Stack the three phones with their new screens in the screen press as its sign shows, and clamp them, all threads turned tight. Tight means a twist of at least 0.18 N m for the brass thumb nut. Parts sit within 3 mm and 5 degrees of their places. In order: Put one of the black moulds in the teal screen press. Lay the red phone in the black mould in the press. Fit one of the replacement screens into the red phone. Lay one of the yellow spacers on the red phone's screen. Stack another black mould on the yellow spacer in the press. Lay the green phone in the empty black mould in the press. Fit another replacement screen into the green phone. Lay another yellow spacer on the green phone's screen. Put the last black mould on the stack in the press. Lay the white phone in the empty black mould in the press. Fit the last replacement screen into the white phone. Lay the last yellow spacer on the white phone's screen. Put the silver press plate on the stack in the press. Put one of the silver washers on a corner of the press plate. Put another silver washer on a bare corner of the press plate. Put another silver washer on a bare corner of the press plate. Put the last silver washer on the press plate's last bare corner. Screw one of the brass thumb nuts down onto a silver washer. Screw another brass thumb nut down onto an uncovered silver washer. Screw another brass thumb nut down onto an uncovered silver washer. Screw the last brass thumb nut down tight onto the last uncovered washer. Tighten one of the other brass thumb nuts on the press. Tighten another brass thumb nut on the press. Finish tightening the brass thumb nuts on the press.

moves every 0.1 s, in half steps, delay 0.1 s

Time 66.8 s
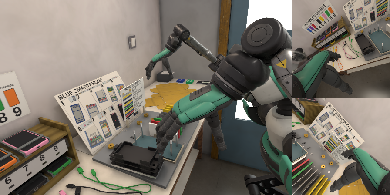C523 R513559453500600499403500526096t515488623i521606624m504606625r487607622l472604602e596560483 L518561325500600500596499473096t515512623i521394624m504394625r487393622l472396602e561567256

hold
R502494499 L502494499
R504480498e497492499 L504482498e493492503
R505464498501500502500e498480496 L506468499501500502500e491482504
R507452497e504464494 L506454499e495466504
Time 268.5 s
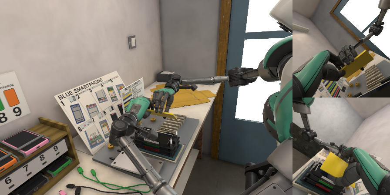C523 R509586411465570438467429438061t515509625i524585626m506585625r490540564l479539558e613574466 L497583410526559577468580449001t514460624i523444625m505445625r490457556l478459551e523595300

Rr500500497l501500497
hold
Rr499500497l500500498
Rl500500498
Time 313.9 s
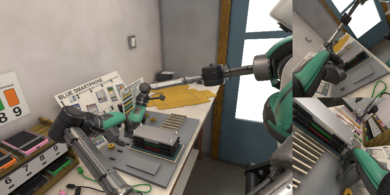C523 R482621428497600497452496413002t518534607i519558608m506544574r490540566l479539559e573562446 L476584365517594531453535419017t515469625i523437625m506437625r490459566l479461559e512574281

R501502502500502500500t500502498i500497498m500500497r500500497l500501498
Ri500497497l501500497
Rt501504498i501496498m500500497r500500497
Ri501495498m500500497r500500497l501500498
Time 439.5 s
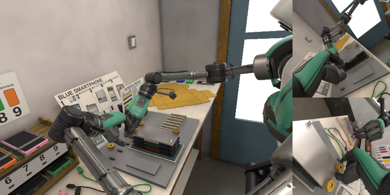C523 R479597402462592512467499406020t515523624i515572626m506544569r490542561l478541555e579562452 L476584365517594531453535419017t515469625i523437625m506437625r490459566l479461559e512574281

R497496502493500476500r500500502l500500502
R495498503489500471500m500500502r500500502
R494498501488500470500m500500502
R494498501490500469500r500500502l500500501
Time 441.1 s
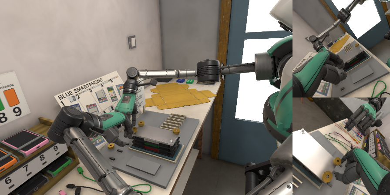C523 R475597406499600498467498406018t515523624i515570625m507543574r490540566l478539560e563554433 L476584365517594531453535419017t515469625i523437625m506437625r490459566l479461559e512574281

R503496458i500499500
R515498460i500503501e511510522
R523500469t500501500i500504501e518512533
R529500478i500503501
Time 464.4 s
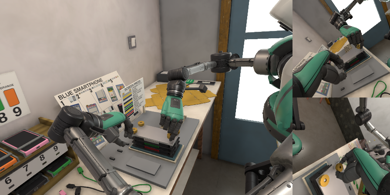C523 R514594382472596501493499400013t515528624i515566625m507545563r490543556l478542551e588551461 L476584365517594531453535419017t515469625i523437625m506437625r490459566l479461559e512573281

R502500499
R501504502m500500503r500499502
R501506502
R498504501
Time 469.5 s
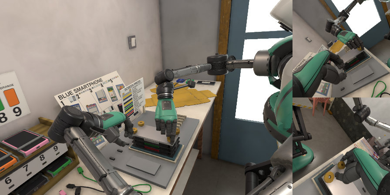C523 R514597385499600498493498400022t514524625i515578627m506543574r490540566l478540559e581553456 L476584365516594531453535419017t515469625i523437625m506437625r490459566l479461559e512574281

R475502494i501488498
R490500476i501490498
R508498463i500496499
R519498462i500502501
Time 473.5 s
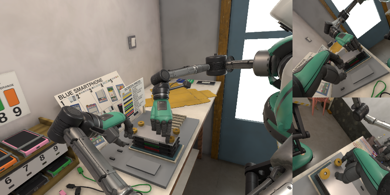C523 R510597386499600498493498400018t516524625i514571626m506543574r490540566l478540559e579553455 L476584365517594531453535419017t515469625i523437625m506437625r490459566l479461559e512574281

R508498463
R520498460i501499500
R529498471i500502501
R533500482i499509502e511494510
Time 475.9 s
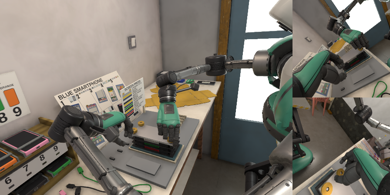C523 R517597378499600499493499400024t515517625i515570625m506543574r490540566l478540559e580553455 L476584365517594531453535419017t515469625i523437625m506437625r490459566l479461559e512574281

R494500536t500503500
R482500539t498498500e506496506
R472500531t498496501e492494495
R469500519
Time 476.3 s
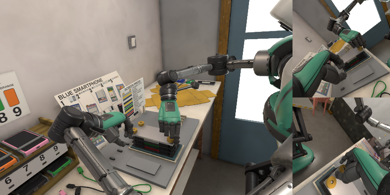C523 R517597383499600499493499400015t517526624i515570625m506543574r490540566l478540559e583553457 L476584365517594531453535419017t515469625i523437625m506437625r490459566l479461559e512574281

R463500513
R464500510i500490499
R475500497i501489499
R490500476i501491499
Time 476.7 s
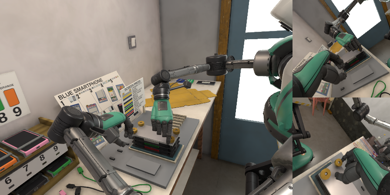C523 R510597386499600498493498400021t515523624i515575626m506543574r490540566l478540559e580553455 L476584365517594531453535419017t515469625i523437625m506437625r490459566l479461559e512574281

R507498461i500498500
R520498460i500502500
R529498471
R533500482e513494513
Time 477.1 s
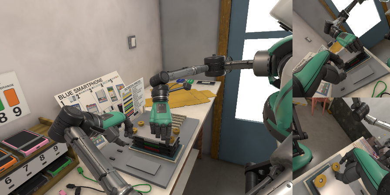C523 R511597380499600499493499400018t515523625i515568625m506543574r490540566l478540559e577553452 L476584365517594531453535419017t515469625i523437625m506437625r490459566l479461559e512574281

R538500486t504506499
R538498489t506510499
R527500502t505513499
R510500524t503512499
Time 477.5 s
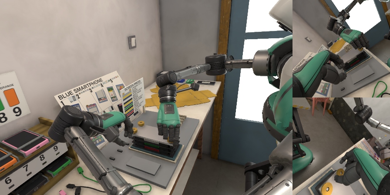C523 R517597378499600499493499400024t515517625i516570625m506543574r490540566l478540559e580552455 L476584366517594531453535419017t515469625i523437625m506437625r490459566l479461559e512574281

R492500537t500504500
R482500539t499498500
R474500530
R471500518t499497500
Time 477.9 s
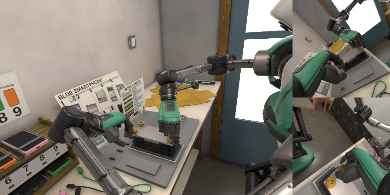C523 R517597383499600499493499400015t516527624i516570625m506543574r490540566l478540559e583553457 L476584365517594531453535419017t515469625i523437625m506437625r490459566l479461559e512574281

R477500512i499495500
Ri499491499
Ri500489499
Ri501487499
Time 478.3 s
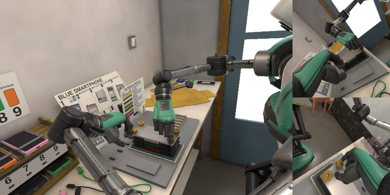C523 R513597385499600498493498400022t515524624i514578626m506543574r490540566l478540559e581553456 L476584365517594531453535419017t515469625i523437625m506437625r490459566l479461559e512574281

Ri501485498
Ri502484498
R497502507i502483497
R486502508i502482497
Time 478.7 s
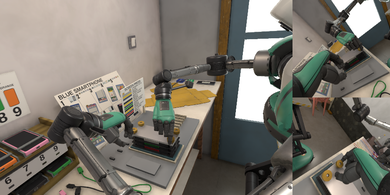C523 R513597385499600498493498400021t515524624i514577626m506543574r490540566l478540559e581553456 L476584365517594531453535419017t515469625i523437625m506437625r490459566l479461559e512574281

R476502510i502481497
R479500496i502482497
R491500477i502485497e482492485
R508498463i501494498
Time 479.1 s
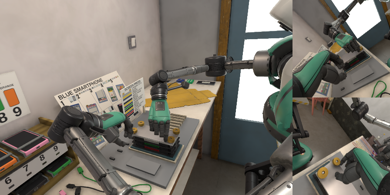C523 R509597385499600498493498400013t515524624i516561624m506543574r490540566l478540559e579553454 L476584365517594531453535419017t515469625i523437625m506437625r490459566l479461559e512574281

R521498461i501500500
R529498471i500504501
R533500482i499509502
R538500486i498510502
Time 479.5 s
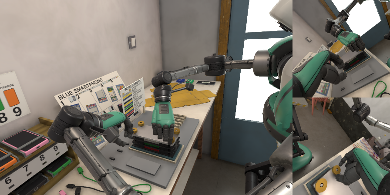C523 R512597379499600499493499400018t509518624i517560623m506543574r490540566l478540559e578552453 L476584365517594531453535419017t515469625i523437625m506437625r490459566l479461559e512574281

R540500489t509508500i499509502
R532500502t511512500
R515500521t509514499
R494500536t503507499
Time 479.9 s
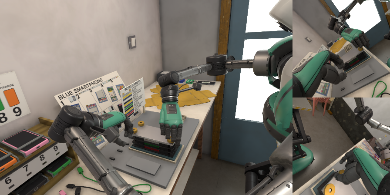C523 R519597378499600499493499400018t516523624i515570626m506544574r490540566l478540559e581553456 L476584365517594531453535419017t515469625i523437625m506437625r490459566l479461559e512574281

R480500540t499499500e505494504
R471500529t497497501
R471498518
R477500512t498498500i499495499
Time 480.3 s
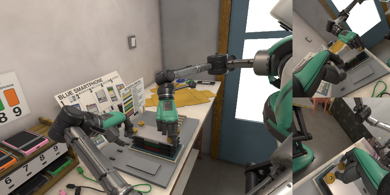C523 R515597385499600498493498400020t516525625i516576626m506544574r490540566l478540559e582552457 L476584365516594531453535419017t515469625i523437625m506437625r490459566l479461559e512573281

R486500508i499491499
Ri499489498
Ri500487498
R497500507i501486498
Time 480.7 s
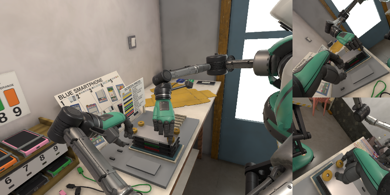C523 R513597385499600498493498400022t515524624i514578626m506543574r490540566l478540559e581552456 L476584365517594531453535419017t515469625i523437625m506437625r490459566l479461559e512573281

R486500508i501485497
R475500508i502484497
R476500496i502483497
R489500478i502486497
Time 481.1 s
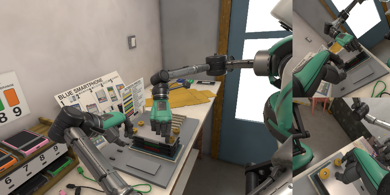C523 R510597385499600498493498400018t515523624i515569625m506543574r490540566l478540559e580553455 L476584365517594531453535419017t515469625i523437625m506437625r490459566l479461559e512573281

R506498464i501493499
R520498460i500502501
R528498469i499508502
R533498482i499509502e509492511
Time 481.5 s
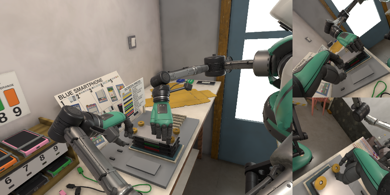C523 R511597379499600499493499400017t513520624i516562624m506543574r490540566l478540559e577553452 L476584365517594531453535419017t515469625i523437625m506437625r490459566l479461559e512573281

R538500486t505505500i499507501
R540500489t510509500
R531498505t511513500
R515498521t509515499
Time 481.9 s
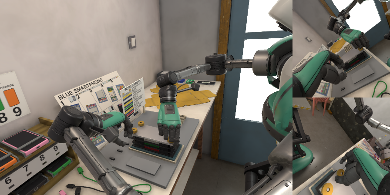C523 R518598378499600499493499400024t514517625i515570625m506543574r490540566l478540559e580552455 L476584365517594531453535419017t515469625i523437625m506437625r490459566l479461559e512574281

R496500535t503506499
R481502538t498499500
R472500531t497496500
R469500519t497496500
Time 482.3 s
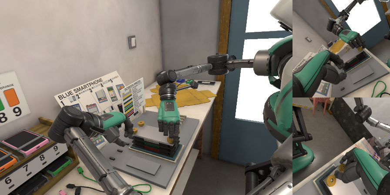C523 R516597384499600498493498400016t517526624i515572625m506543574r490540566l478540559e583553457 L476584365517594531453535419017t515469625i523437625m506437625r490459566l479461559e512574281

R477500512i499495500
R486500508i500491499
Ri500489499
Ri501487499
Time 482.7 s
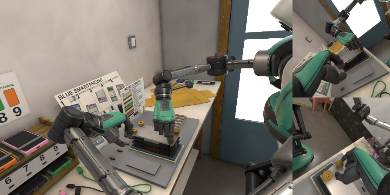C523 R513597385499600498493498400022t516523624i515578626m506543574r490540566l478540559e581553456 L476584365517594531453535419017t515469625i523437625m506437625r490459566l479461559e512574281

Ri501486498
Ri501484498
R497500507i501483497
R485500509i501482497
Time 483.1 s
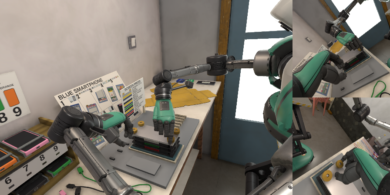C523 R513597385499600498493498400022t516523624i514577626m506543574r490540566l478540559e581553456 L476584365517594531453535419017t515469625i523437625m506437625r490459566l479461559e512574281

R474500511i502482497
R477500497i502481497
R491500477i502485497e484494486
R508500463i501493498e487492489
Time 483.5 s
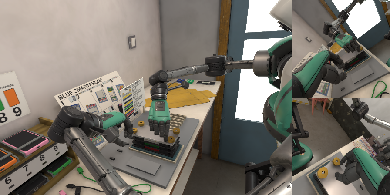C523 R509597385499600498493498400014t516523624i516561624m506543574r490540566l478540559e579553454 L476584365517594531453535419017t515469625i523437625m506437625r490459566l479461559e512574281

R521498461i500500499
R531498470i500504501
R533498482i499509502
R537500487t505505500i499511502
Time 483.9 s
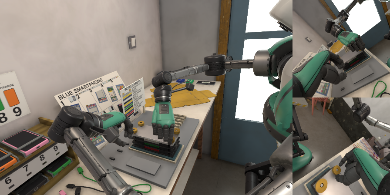C523 R512597379499600499493499400019t509517624i516560623m506544574r490540566l478540559e578552453 L476584365517594531453535419017t515469625i523437625m506437625r490459566l479461559e512574281

R539500490t509509500i499509502
R530498503t509513500
R514498522t506514499
R494500536t502505500
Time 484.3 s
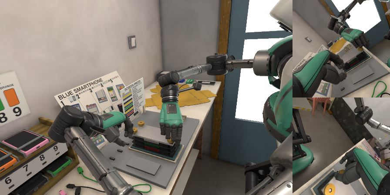C523 R519597379499600499493499400018t517524624i515570626m506544574r490540566l478540559e581552456 L476584365517594531453535419017t515469625i523437625m506437625r490459566l479461559e512574281

R482502539t499499500
R473500528t498496500e495496496
R471500518e487492489
R474498511t498498500i499496499e488494491
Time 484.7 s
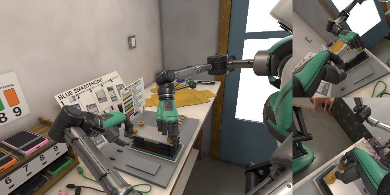C523 R515597385499600498493498400020t516525624i516576626m506544574r490540566l478540559e582553457 L476584365516594531453535419017t515469625i523437625m506437625r490459566l479461559e512574281

Ri499491498
Ri499489498
Ri500488498
R497500507i501487498
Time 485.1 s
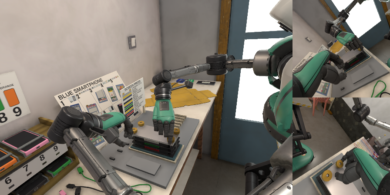C523 R513597385499600498493498400022t515523624i514577626m506544574r490540566l478540559e581552456 L476584365517594531453535419017t515469625i523437625m506437625r490459566l479461559e512574281

R486500508i501486498
R476500510i501485498
R476500496i502484498
R490500480i502486498
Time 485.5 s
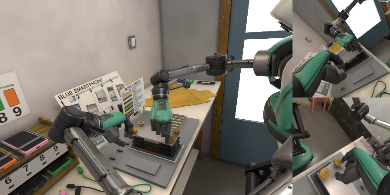C523 R510597386499600498493498400018t515523624i514570625m506543574r490540566l478540559e580552455 L476584365517594531453535419017t515469625i523437625m506437625r490459566l479461559e512574281

R516500476i501493499
R535498484i499504501
R533498492i499507501
Ri500505500
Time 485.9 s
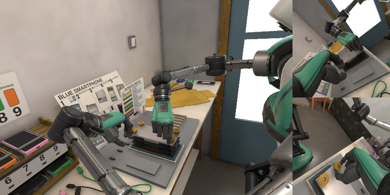C523 R513597382499600499493499400016t515523624i515566625m506544574r490540566l478540559e579552454 L476584365517594531453535419017t515469625i523437625m506437625r490459566l479461559e512574281

Ri500504500
R500500500
hold
hold
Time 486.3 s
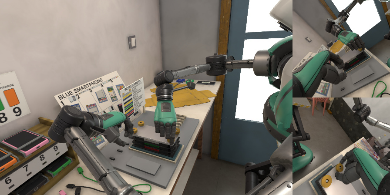C523 R514597382499600499493499400018t515523624i515570625m506544574r490540566l478540559e580553455 L476584365517594531453535419017t515469625i523437625m506437625r490459566l479461559e512574281

R500480500500498500500
R501462502500496500500
R501454502500488500500e489476493
R502462499500480500500
